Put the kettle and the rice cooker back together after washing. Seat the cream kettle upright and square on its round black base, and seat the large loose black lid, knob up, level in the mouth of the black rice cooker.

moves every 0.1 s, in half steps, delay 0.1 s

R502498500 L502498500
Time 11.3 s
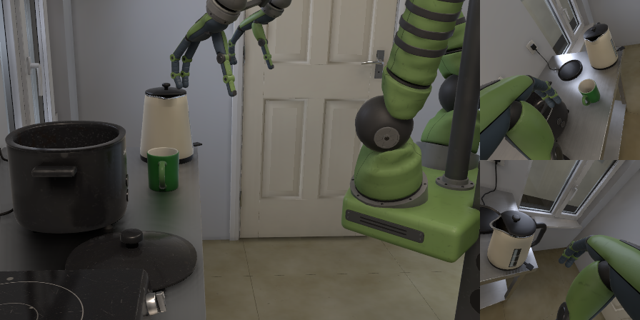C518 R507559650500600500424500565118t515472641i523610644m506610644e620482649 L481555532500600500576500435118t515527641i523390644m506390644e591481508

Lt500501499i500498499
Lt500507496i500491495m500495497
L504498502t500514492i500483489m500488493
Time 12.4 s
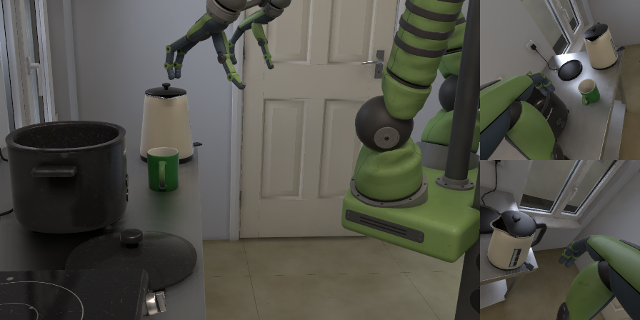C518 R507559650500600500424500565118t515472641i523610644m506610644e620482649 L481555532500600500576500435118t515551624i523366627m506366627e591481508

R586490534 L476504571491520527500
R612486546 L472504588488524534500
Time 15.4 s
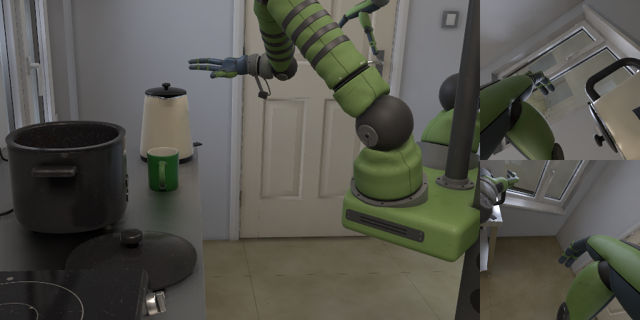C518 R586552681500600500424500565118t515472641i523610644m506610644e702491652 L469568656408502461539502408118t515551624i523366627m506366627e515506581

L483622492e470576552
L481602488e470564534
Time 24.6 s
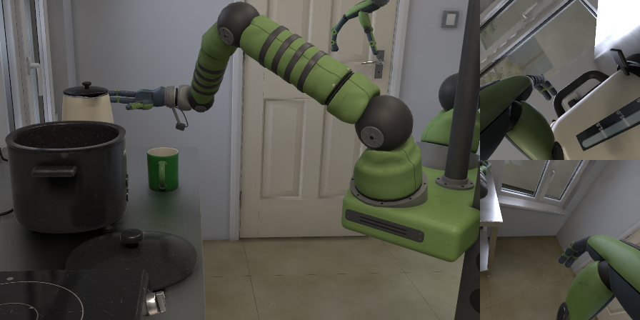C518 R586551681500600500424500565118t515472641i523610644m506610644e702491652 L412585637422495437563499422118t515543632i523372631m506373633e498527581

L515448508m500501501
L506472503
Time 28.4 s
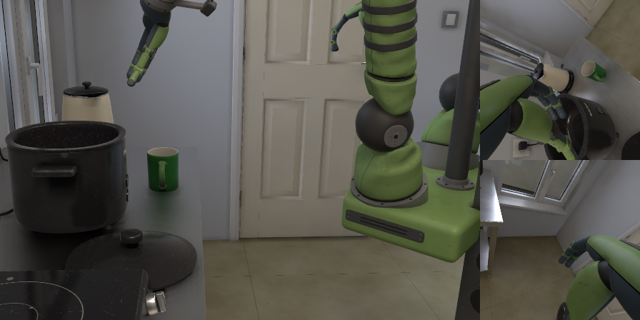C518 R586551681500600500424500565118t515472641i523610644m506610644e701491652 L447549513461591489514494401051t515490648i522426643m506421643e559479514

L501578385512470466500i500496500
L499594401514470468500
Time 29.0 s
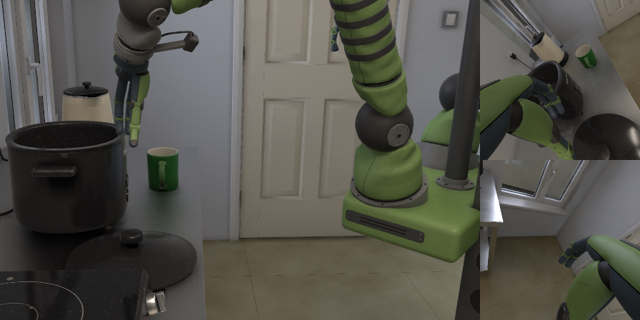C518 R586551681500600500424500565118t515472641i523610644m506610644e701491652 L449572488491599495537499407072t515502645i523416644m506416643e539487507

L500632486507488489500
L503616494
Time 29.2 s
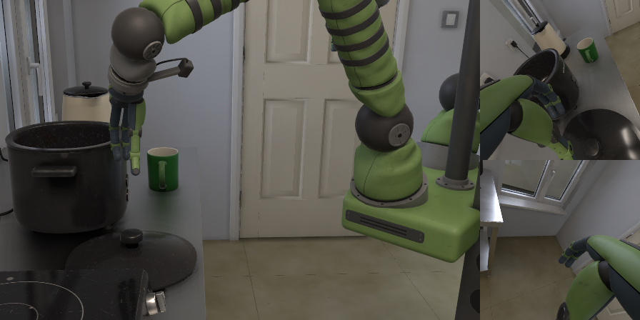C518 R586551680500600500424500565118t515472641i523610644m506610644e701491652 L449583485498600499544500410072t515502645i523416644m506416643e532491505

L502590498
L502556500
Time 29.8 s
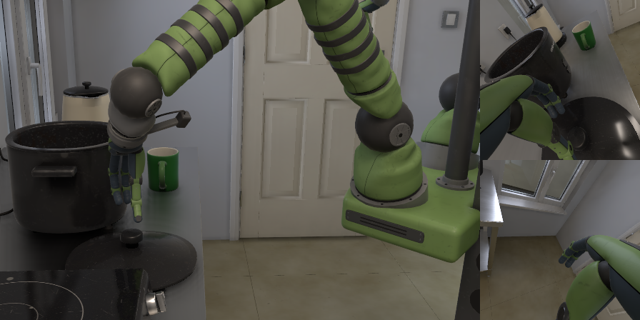C518 R586551681500600500424500565118t515472641i523610644m506610644e701491652 L449601484500600500546500411072t515502645i523416644m506416643e525497502

hold
hold
L502498504
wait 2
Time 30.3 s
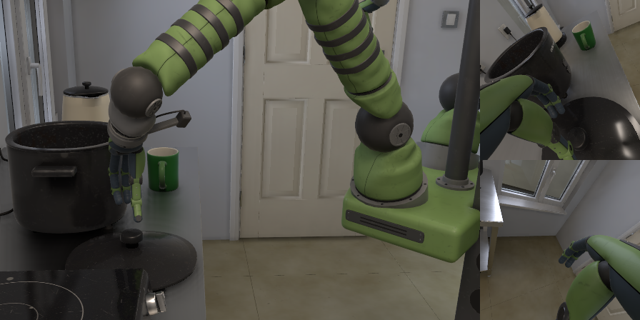C518 R586551681500600500424500565118t515472641i523610644m506610644e701491652 L449601484500600500546500411072t515502645i523416644m506416643e525497502

hold
hold
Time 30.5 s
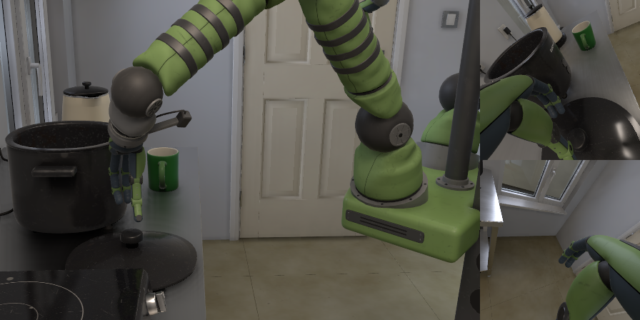C518 R586551681500600500424500565118t515472641i523610644m506610644e701491652 L449601484500600500546500411072t515502645i523416644m506416643e525496502

L502520502t500496500i500505500m500505500
L500542504
L500562504t500495501i500505500
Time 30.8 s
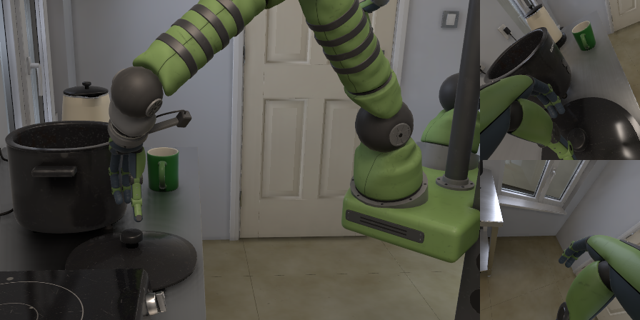C518 R586551681500600500424500565118t515472641i523610644m506610644e701491652 L449602484500600500546500411071t515502645i523416644m506416643e525497502

L500564502t500495501i500505500m500505500
L502558502t500495501i500505500m500505500
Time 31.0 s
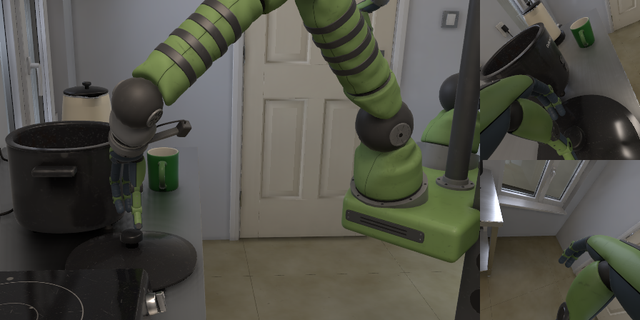C518 R586551681500600500424500565118t515472641i523610644m506610644e701491652 L449607485500600500546500411062t515498645i523420644m506420643e523498502

L502546502i500505500
L502528502t500496500i500505500m500505500
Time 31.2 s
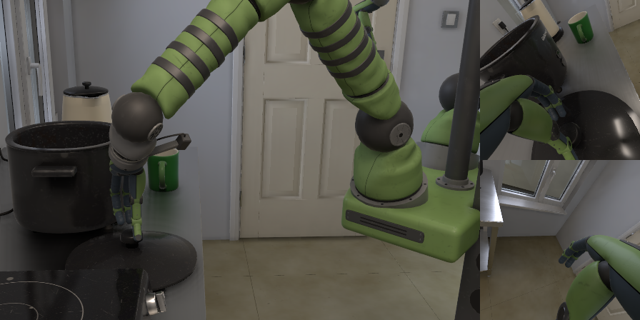C518 R586551680500600500424500565118t515472641i523610644m506610644e701491652 L449612485500600500546500411057t515495646i523423644m506423643e521500501

Lt500496500i500505500m500505500
Lt500496500i500505500
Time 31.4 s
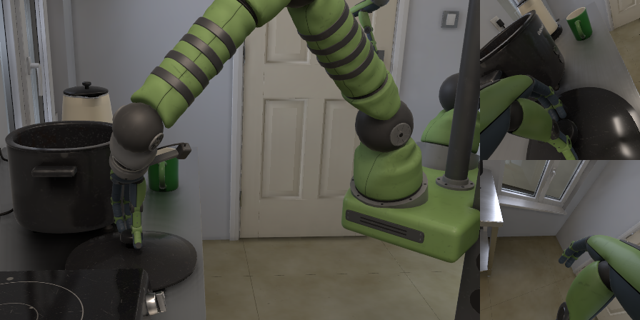C518 R586551680500600500424500565118t515472641i523610644m506610644e701491652 L449616485500600500546500411052t515493646i523426644m506425643e519502500

Lt500501500i500505500m500505500
Li500499500m500505500
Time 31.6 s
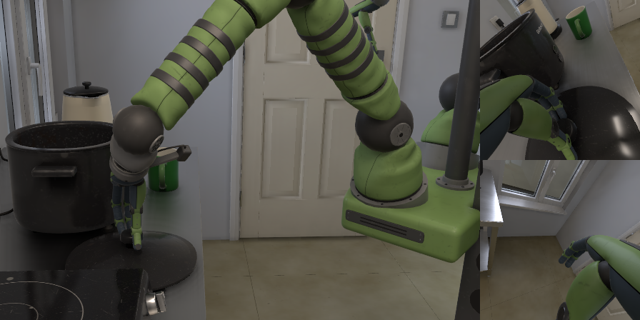C518 R586551681500600500424500565118t515472641i523610644m506610644e701491652 L449616485500600500546500411047t515492646i523429644m506430644e519502500

Lt500492501i500504499m500501500
Lt501476502i499512496m500504498
Lt501461500i498521493m500508496
Lt502461500i497523493m500511496
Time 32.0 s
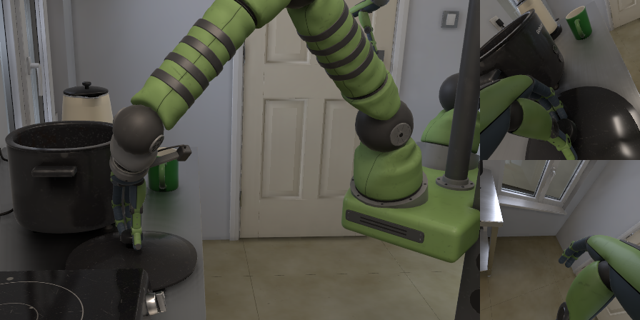C518 R586551680500600500424500565118t515472641i523610644m506610644e701491652 L449616485500600500546500411044t515488647i523430644m506430643e519502500

Lt502462499i497524492m500513496
Li497525492
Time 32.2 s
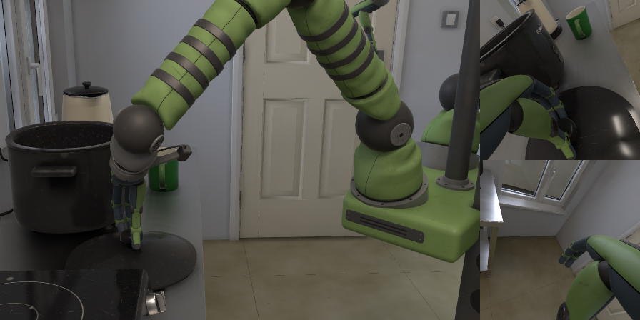C518 R586551680500600500424500565118t515472641i523610644m506610644e701491652 L449616485500600500546500411041t514486647i523429644m506430643e519502500

hold
L502484500t504465498
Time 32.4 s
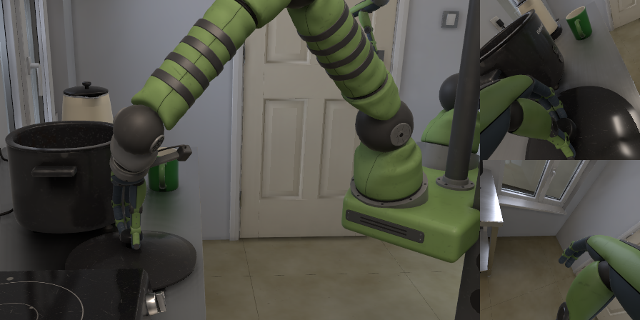C518 R586551680500600500424500565118t515472641i523610644m506610644e701491652 L449616485500600500546500411041t514485648i523429644m506430644e519502500

L504458498
L504422496500498500500
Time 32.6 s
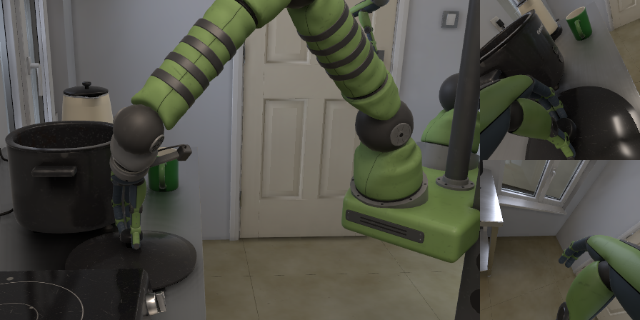C518 R586551680500600500424500565118t515472641i523610644m506610644e701491652 L449615485500600500546500411041t514485647i523429644m506429644e519502500

L507388493
L509368493
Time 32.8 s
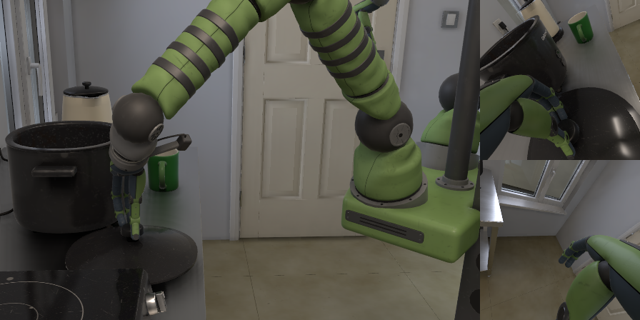C518 R586551680500600500424500565118t515472641i523610644m506610644e701491652 L449609484500600500546500411038t514484647i523430644m506431644e521500501

L509360493
L509358493
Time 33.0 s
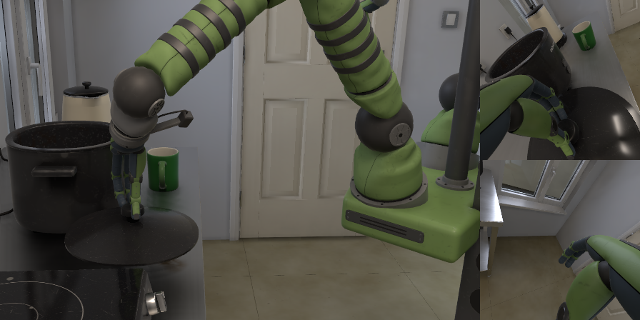C518 R586551680500600500424500565118t515472641i523610644m506610644e701491652 L450598483500600500547500412038t514484647i523430644m506431644e526496502

L509362493
L507362495
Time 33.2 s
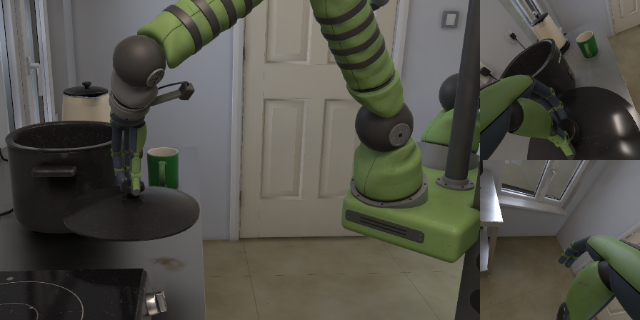C518 R586551680500600500424500565118t515472641i523610644m506610644e701491652 L450587483500600500547500412038t514484647i523430644m506431644e530493504

L502362500
L488374519
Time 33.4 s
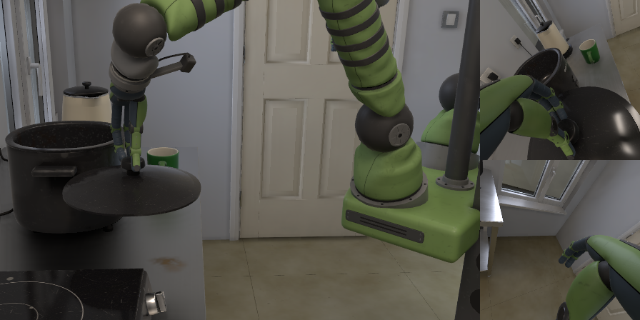C518 R586551680500600500424500565118t515472641i523610644m506610644e701491652 L451576482500600500547500412038t514484647i523430644m506431644e534490505

L467392546
L444424573
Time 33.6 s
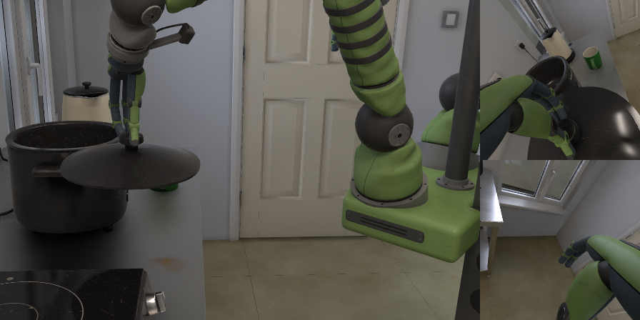C518 R586551680500600500424500565118t515472641i523610644m506610644e701491652 L450565484500600500547500412038t514484647i523430644m506431644e536489506

L428456591
L421480602
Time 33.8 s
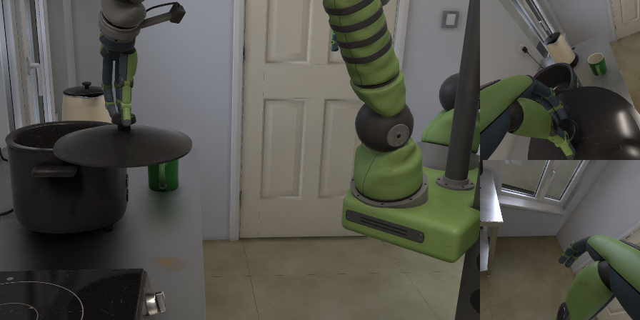C518 R586551680500600500424500565118t515472641i523610644m506610644e701491652 L445559490500600500547500412038t514484647i523430644m506431644e536488507

L417492604500498500500t505466498
L418496606
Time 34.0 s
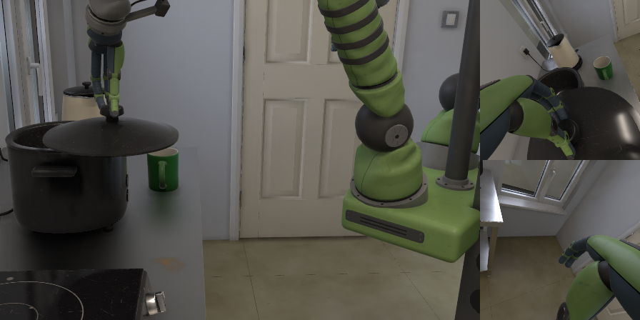C518 R586551680500600500424500565118t515472641i523610644m506610644e701491652 L438558498500600500547500412038t514484647i523430644m506431644e534489508

L418496606
L418496606
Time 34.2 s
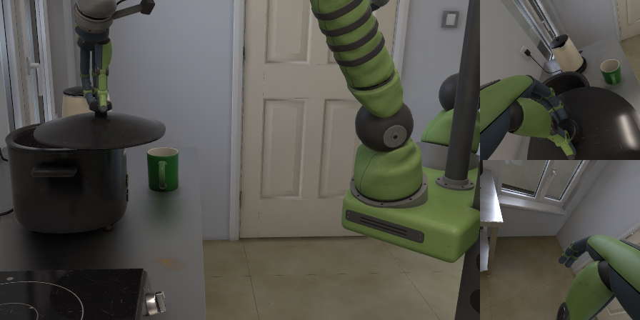C518 R586551681500600500424500565118t515472641i523610644m506610644e701491652 L430558507501600500547499412038t515484647i523430644m506432644e530491509

L420494606
L420498606
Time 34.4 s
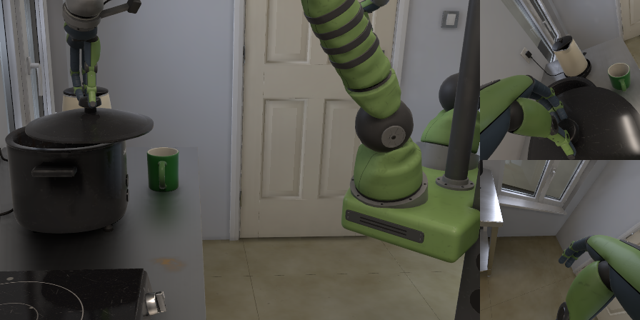C518 R586551681500600500424500565118t515472641i523610644m506610644e701491652 L423558516501600500547499412038t515484647i523430644m506432644e525493511

L421502604
L430512591
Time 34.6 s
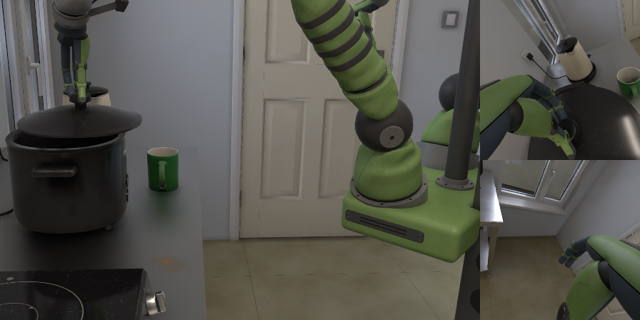C518 R586551681500600500424500565118t515472641i523610644m506610644e701491652 L415559527501600500547499412038t515484647i523430644m506432644e516498515

L448522570
L469524544
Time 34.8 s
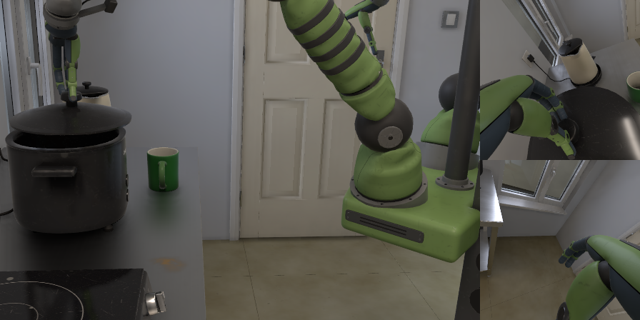C518 R586551681500600500424500565118t515472641i523610644m506610644e701491652 L410560532501600500547499412038t515484647i523430644m506432644e514499516

L486516522
hold
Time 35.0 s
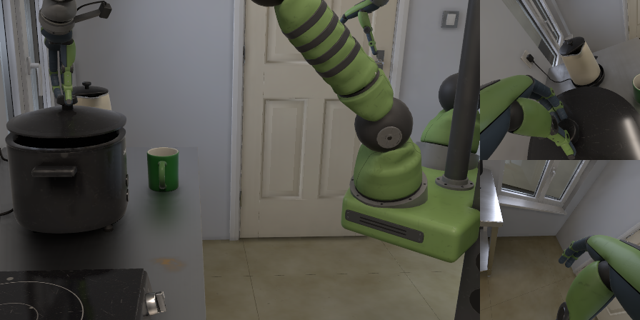C518 R586551681500600500424500565118t515472641i523610644m506610644e701491652 L407563536501600500547499412038t515484647i523430644m506432644e510502518

hold
hold
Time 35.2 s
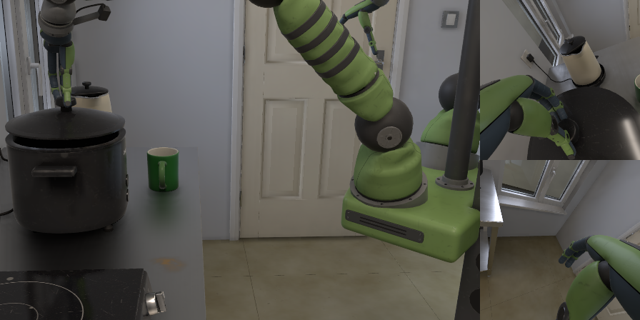C518 R586551681500600500424500565118t515472641i523610644m506610644e702491652 L407563536500600500547500412038t515484647i523430644m506432644e510502518

hold
L504494500
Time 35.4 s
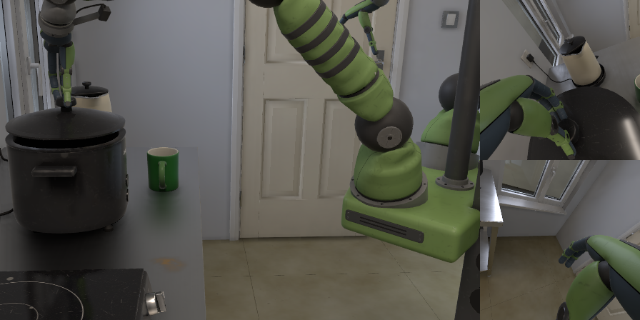C518 R586551681500600500424500565118t515472641i523610644m506610644e702491652 L407563537500600500547500412038t515484647i523430644m506432644e510502518

L506494499
L506492497
hold
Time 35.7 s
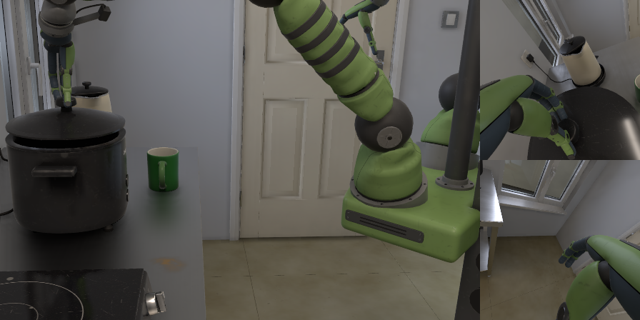C518 R586551681500600500424500565118t515472641i523610644m506610644e701491652 L407563537500600500547500412038t515484647i523430644m506432644e510502518

hold
L504494500
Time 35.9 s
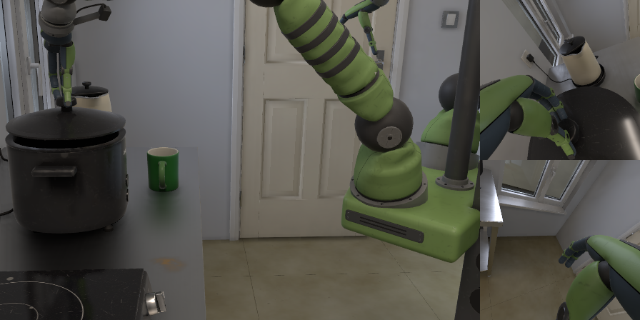C518 R586551681500600500424500565118t515472641i523610644m506610644e701491652 L407563536500600500547500412038t515484647i523430644m506432644e510502518

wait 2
L502506500
L502518500498500498500
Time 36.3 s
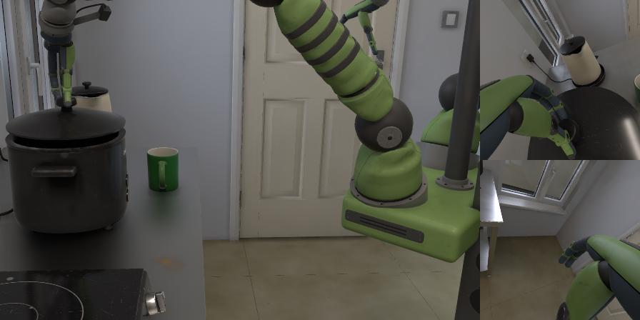C518 R586551681500600500424500565118t515472641i523610644m506610644e701491652 L407563536500600500547500412038t515484647i523430644m506432644e510502518

L500528500
L502528500
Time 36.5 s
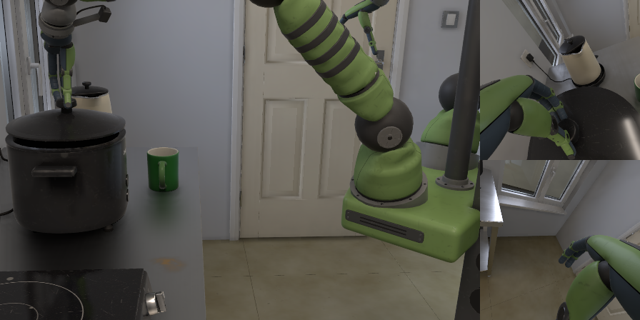C518 R586551681500600500424500565118t515472641i523610644m506610644e701491652 L407565536501600500547499412038t515484647i523430644m506432644e510502518

L502518500
hold
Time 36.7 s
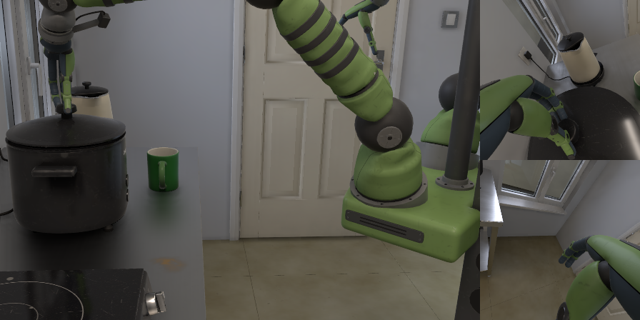C518 R586551681500600500424500565118t515472641i523610644m506610644e701491652 L407568536501600499547498412038t515484647i523430644m506432644e509503518

hold
hold
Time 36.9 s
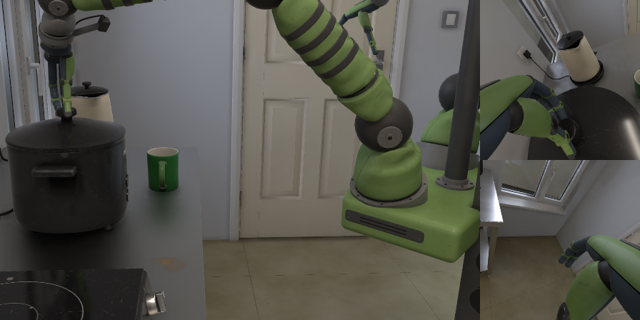C518 R586551681500600500424500565118t515472641i523610644m506610644e701491652 L407569536501600499547498412038t515484647i523430644m506432644e509503518

L504498500t502475500i498519494m499508497
Lt501492501i499507499m500503499
L504496500t500501500i500499500m500499500
L502490500t500501500i500499500
L502468500t500501500i500498500m500498500
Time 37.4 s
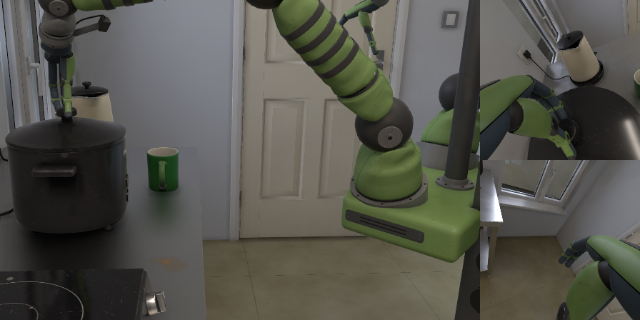C518 R586551681500600500424500565118t515472641i523610644m506610644e701491652 L407568536501600499547498412042t515486646i523428645m506430644e509503518

L502440500t500502500i500498500m500498500
L504406500t500507500i500495500m500494500
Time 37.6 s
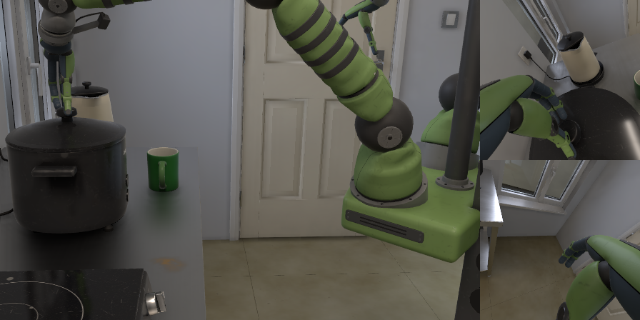C518 R586551681500600500424500565118t515472641i523610644m506610644e701491652 L407566536501600499547498412043t515486647i523427644m506430644e509503518

L504386500t500512499i500490500m500490500
L504388500t500516498i500486500m500485500
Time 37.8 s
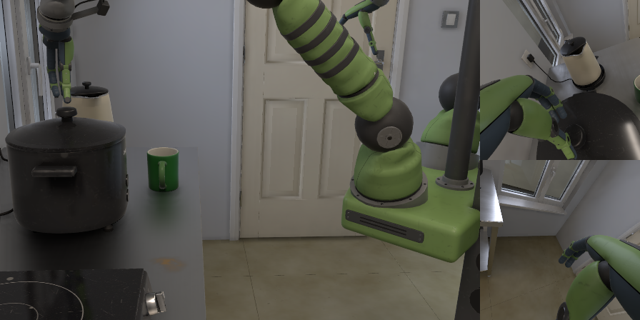C518 R586551681500600500424500565118t515472641i523610644m506610644e701491652 L407556536501600499547499412054t515492646i523423645m506424644e509503519

L504408502t500517497i500485499m500484500
L504442500t500512497i500491499m500489500
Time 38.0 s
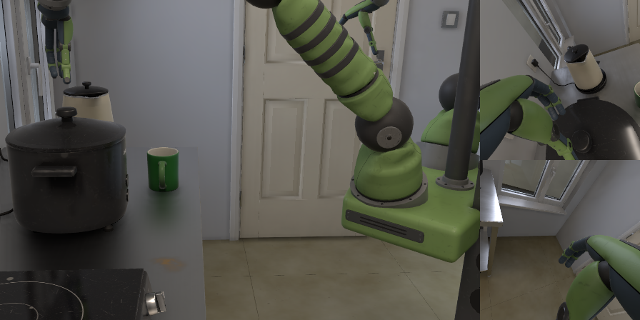C518 R586551681500600500424500565118t515472641i523610644m506610644e701491652 L407549536501600499547498412069t515500645i523415645m506417644e509503519

Lm500495500
hold
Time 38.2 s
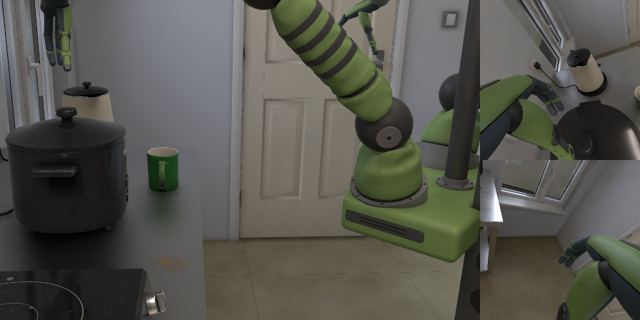C518 R586551681500600500424500565118t515472641i523610644m506610644e701491652 L407544536501600499547498412084t515508643i523409644m506409644e508503520

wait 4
L500498500
hold
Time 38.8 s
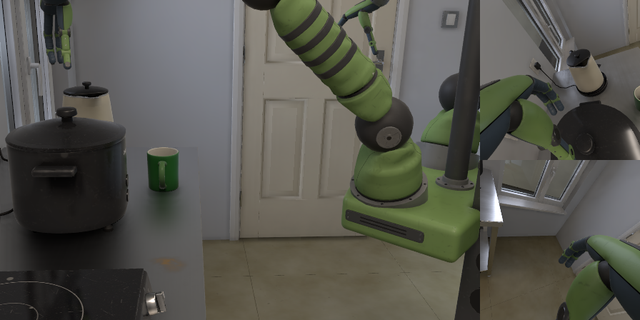C518 R586551681500600500424500565118t515472641i523610644m506610644e701491652 L407544536501600499547498412085t515509643i523409644m506409644e508504520

hold
hold
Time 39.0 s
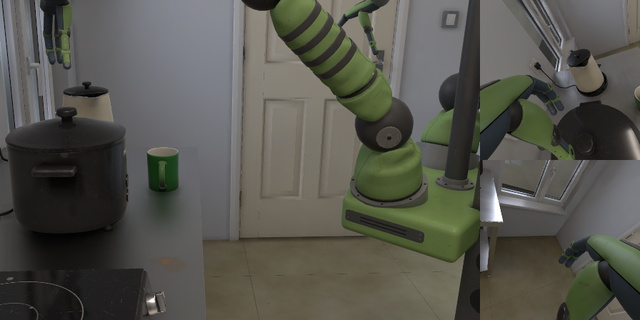C518 R586551681500600500424500565118t515472641i523610644m506610644e701491652 L407544536501600499547498412085t515509643i523409644m506409644e507504520

hold
hold
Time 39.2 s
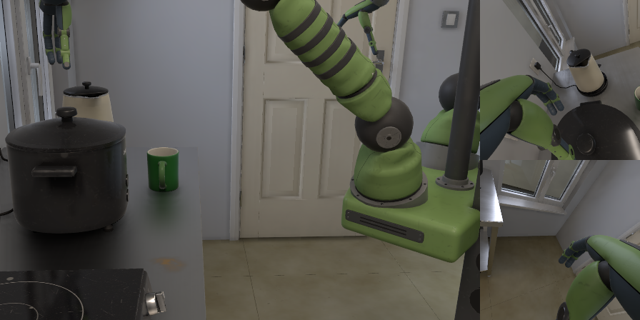C518 R586551681500600500424500565118t515472641i523610644m506610644e701491652 L407544536501600499547498412085t515509643i523409644m506409644e507504520

hold
hold
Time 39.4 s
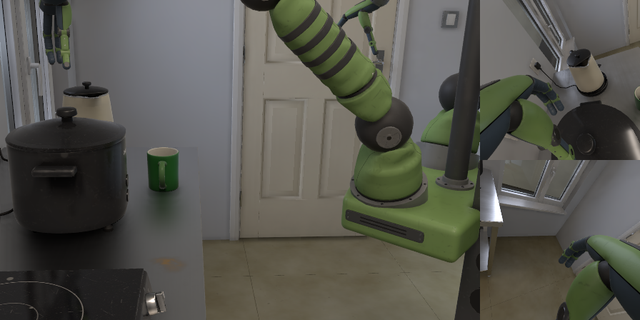C518 R586551681500600500424500565118t515472641i523610644m506610644e701491652 L407544536501600499547498412085t515509643i523409644m506409644e507504520

hold
hold
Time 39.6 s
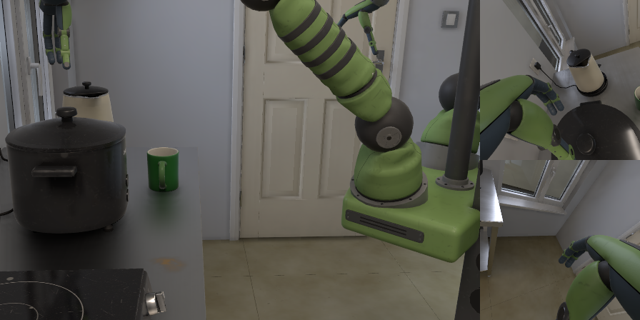C518 R586551681500600500424500565118t515472641i523610644m506610644e701491652 L407544536501600499547498412085t515509643i523409644m506409644e507504520

hold
hold
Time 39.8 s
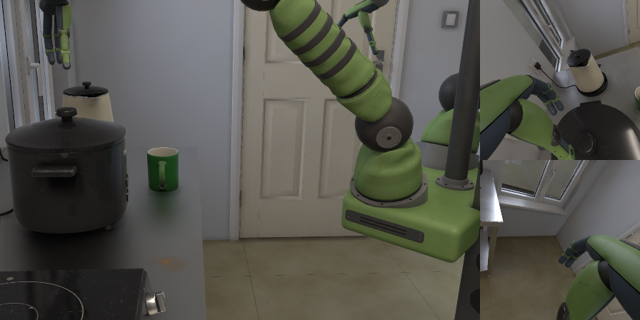C518 R586551681500600500424500565118t515472641i523610644m506610644e701491652 L407544536501600499547498412085t515509643i523409644m506409644e507504520

done
